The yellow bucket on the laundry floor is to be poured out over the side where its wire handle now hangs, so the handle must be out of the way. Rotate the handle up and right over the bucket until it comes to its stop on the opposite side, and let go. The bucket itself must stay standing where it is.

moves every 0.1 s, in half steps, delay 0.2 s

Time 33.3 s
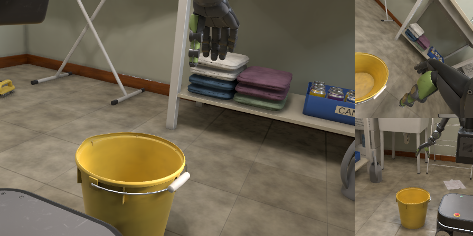C521 R519530414500600500538500592084t516498613i525600610m507602614r489602610l471598591e495420350

hold
R500504500
R500518500e502518501
R499532502e498534499
R497536501e496540495
R497526501e498530496
R498512499e499514497
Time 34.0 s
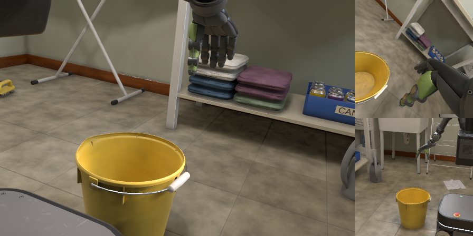C521 R519535414500600500538500592084t516498613i525600610m507602614r489602610l471598591e496423351

hold
hold
hold
R500502500
R499510502505492499500t500506500i500495502m500494500r500494501l501496502
R499522502510484499500t500512500i500490503m500488500r500489501l501492504
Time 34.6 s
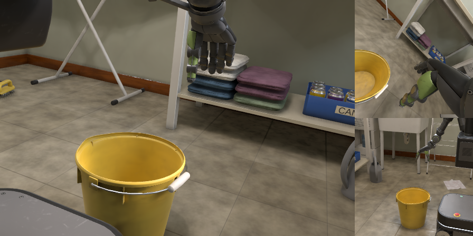C521 R519537413500600500538500592084t516498613i525600610m507602614r489602610l471598591e495427350

R499534502514474499500i500490503m500488500r500488501
R501540503517470499500t500507500m500496500r500496500l500496502
R499544502520468498500t500502500i500499500m500499500r500496500l500496502
R498546503520468498500i500499500m500498500r500498500l500499500
R498544503520468498500i500501500m500499500l500498501
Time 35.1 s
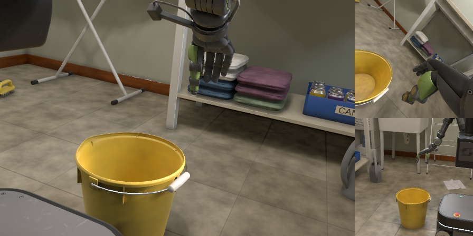C521 R519544414500600510523491597065t516509613i525590612m506591614r489590611l472590595e510433349

R499544502520468498500t500502500i500499500r500499500
R497544501520468498500m500501500
R499546502520468498500
R499544502520468498500t500502500i500501500m500497500
R499544502518468497500t500502500
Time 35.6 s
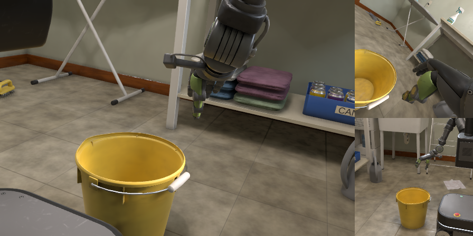C521 R519556415496596527493473596063t516511614i525589613m506590614r489588611l471587596e532452342

R501544503518468497500
R501546503520466498500i500498501
R499546502520466498500i500497501
R499546502520466498500t500501500i500501500
R499546502520468498500t500503500i500501500m500499500
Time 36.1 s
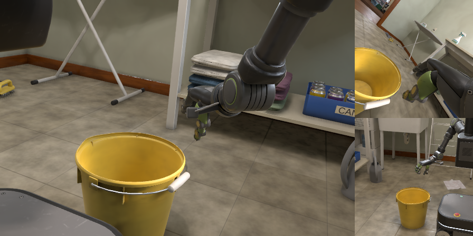C521 R519568417488590541466457584060t516513614i525590613m506588614r489588611l471587596e540471341

R499546502520468498500t500500499i500499500
R499546502518468497500t500499500
R499546502518468497500t500499500
R498544503517470499500
R500538504517472499500i500499500m500501500
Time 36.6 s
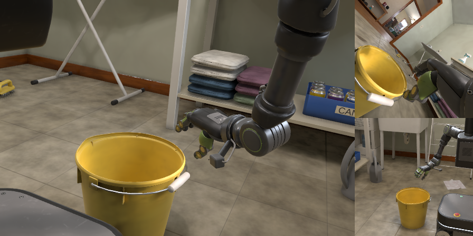C521 R519580417475582551443445561057t516514613i525587613m506587614r489588611l471588596e540485354

R501530503513478498500
R500522500510484499500
R500510500505492499500i500499500
hold
hold
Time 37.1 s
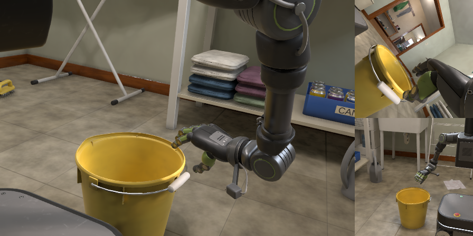C521 R518589418463575555431438538058t516513613i525586613m506587614r489588611l471588596e535500363

R500500500
hold
R499504502
R498528503
R495554504
R486566508
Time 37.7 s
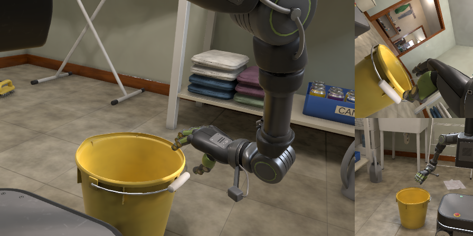C521 R518590418463575555431438537057t516513613i525585613m506588614r489588611l471588596e534502364

R479564511
R477550511
R479534511
R485520509
R490512505
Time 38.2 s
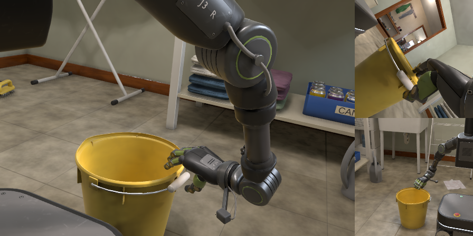C521 R515605420462575555431438537057t516513613i525585613m506588614r489588611l471588596e525519366

R496492502
R500474500
R503458499e539444501
R501450498
R497444501
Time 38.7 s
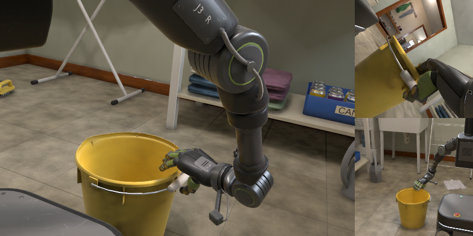C521 R512605422463575555431438537057t516513613i525585613m506588614r489588611l471588596e524519367

R495440501
R490438505
R484436507
R479438511
R476442513499498497500i500504500m500497500r500497500l500498501e515444488
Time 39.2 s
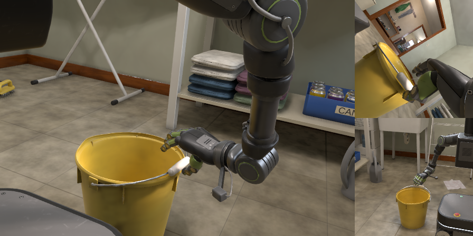C521 R512591422463575555431439538058t516512613i525585613m506588614r489588611l471588596e533502366

R469448516497500493500t500501500i500498501m500492500r500492500l501493502
R465456519495500490500t499500500i500494501m500488500r500488500l501489503
R461466521490500482500t500501500i500490501m500489500r500489500l501490502
R457474525487500476500t500501500i500489501m500495500r500495500l500497501
R455478524484500472500t500502500i500501500m500500499r500498500l500498500
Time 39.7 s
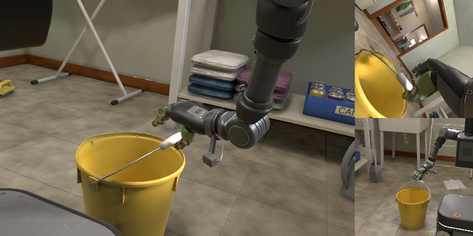C521 R505577426467578553428443539054t516512613i525584613m506581615r489581611l472581598e537487363

R453480523482498468500t500504500i500503500m500502500
R456482522482500468500t500506500i500503500m500499500r500498500l500498500e482452515
R456484522483500466500r500497500l500498501e478458517
R459488522483500466500i500498500m500497500r500497500l500497501e475464522
R456490522481500465500t500504500i500497500m500497500r500497500l500496501e474474527
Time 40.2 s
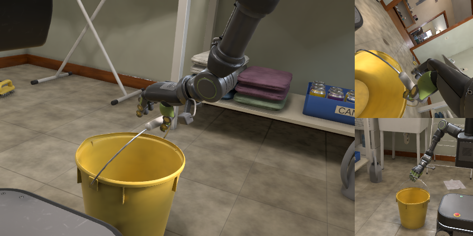C521 R494572432489591541416469545048t516515613i525580614m506577614r489575611l472576598e533472367

R455494524481500465500r500497500e478490529
R453498523481500465500r500498500e479506530
R456502522483500466500t501500500i500502500m500503500r500503500l500503500e473510537
R457502525483500466500t500496500i500506500m500510501r500511500l500510498e455502550
R457506525483500466500t500494500i500509499m500514500r500516500l500514497
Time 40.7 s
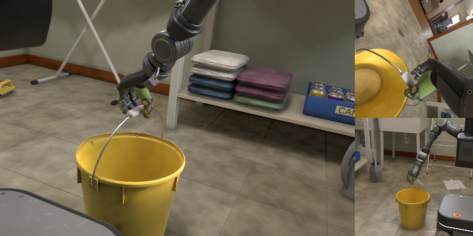C521 R483571437518595525412504547039t516519613i525577614m506573614r489570611l472572599e527468374

R455512524483500466500t500494500r500513500
R458518523483500466500r500508500
R458520523483500466500l500504499
R456522522484500472500l500502499
R457524521489500477500
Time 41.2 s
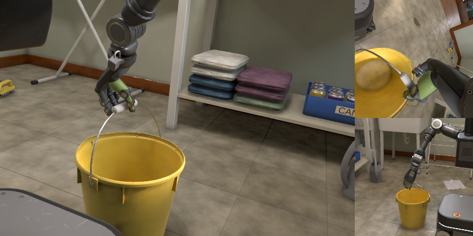C521 R473573443547588510418538544055t516514614i525583614m506586614r489586612l472585597e510469389

R465522516493500484500
R474518512496500491500
hold
R496502502
hold
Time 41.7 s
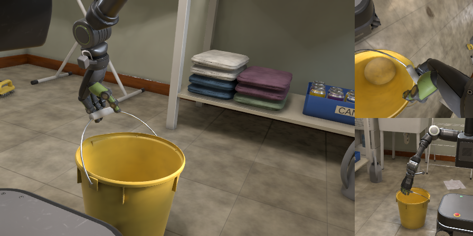C521 R463579448562578501428557539056t516513614i525583614m506587614r489587612l472584597e494477397

Ri500504500
R500502500
R488512504
R476526509
R469538512
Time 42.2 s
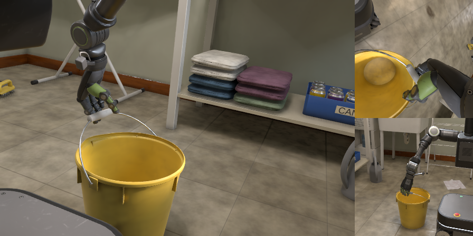C521 R463580448562578502428557539058t516513614i525586613m506587614r489587612l472584597e493478397

R471546513
R477552511
R482556510500500500500e475562499
R489554507
R493550503
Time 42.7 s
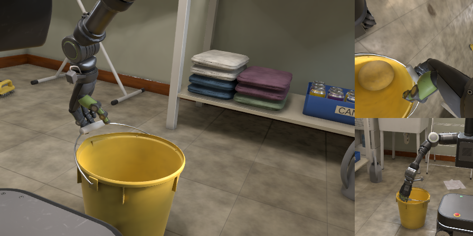C521 R456590451563578501428557539058t516513614i525587613m506587614r489587612l472584597e485489399

R497542501i500499500e488546493
R497538501e495546490
R497528501e494536491
R496520502
hold
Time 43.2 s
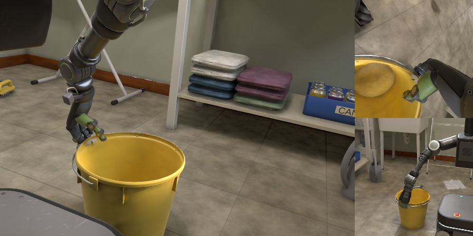C521 R455603452563578501428557539058t516513613i525587613m506587614r489587612l472584597e481503397

R500504500
hold
hold
R490484505t500496500i500504500m500504500r500504500l499505498
R479468511
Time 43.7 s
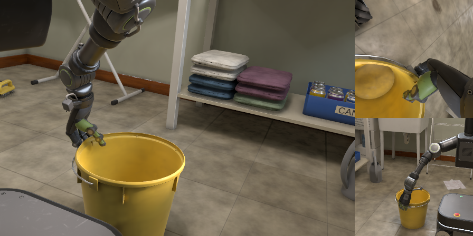C521 R454606452563578501428557539058t516513613i525587613m506587614r489587612l472584597e480506396

R470448514t500491500i500508498m500509500r500509500l499507497
R467434515t500498500i500502500m500502500r500502500l499505498e500472507
R473412514t500494500i500507498m500506500r500505499l500505498e514460511
R481398512t500492500i500509497m500508500r500506498l499508497
R489400507r500506499
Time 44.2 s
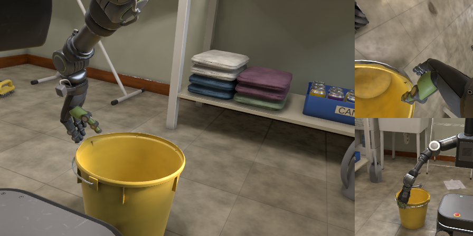C521 R449596455562578501428557539070t516506614i525591612m506594614r489595612l472587596e478501398

R493414503l499506497
R496448500r500502500l500504498
Ri500501500l500503498
hold
R500500500
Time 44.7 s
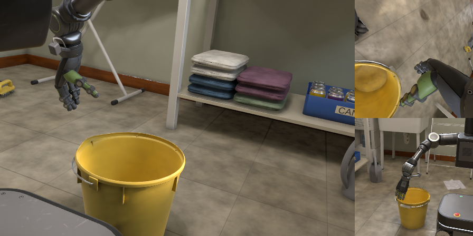C521 R446574457562578502428557539084t516498614i525600609m507602615r489601610l471596592e483487399

hold
hold
hold
hold
hold
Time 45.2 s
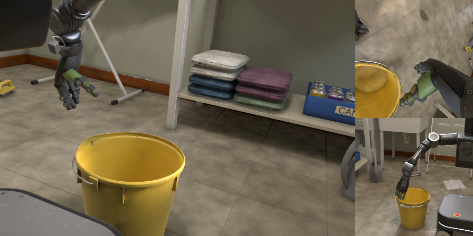C521 R446574457562578501428557539084t516498614i525600610m507602615r489600611l471595592e483487399

hold
hold
hold
hold
hold
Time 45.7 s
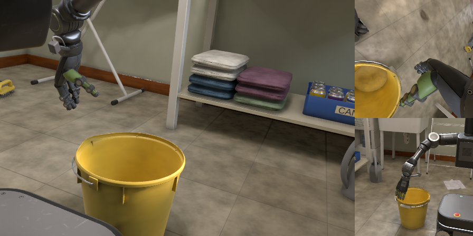C521 R446574457563578501428557539084t516498614i525600610m507602615r489600611l471596592e483487399

done
